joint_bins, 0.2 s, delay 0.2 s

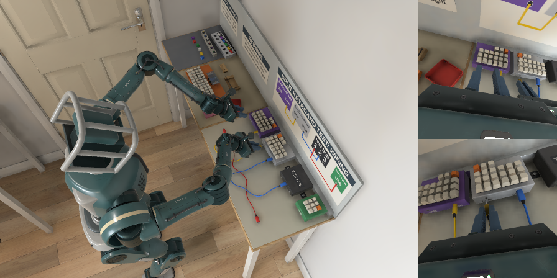R joints 89 -1 -118 64 44 -55 -84, 658 25 33, 76 -3 -65, -4 -100 0, 9. L joints 106 33 -123 94 47 -46 -95, 649 166 125, 76 -3 -65, -4 -100 0, 25. Torso joints 387. Base. Camera 181 -660 1406, 18 50 -85, 92 -39 -3

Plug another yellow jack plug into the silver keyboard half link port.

127 128 128 125 129 130 126 0 128 128 128 128 128 128 128 59 128 128 128 128
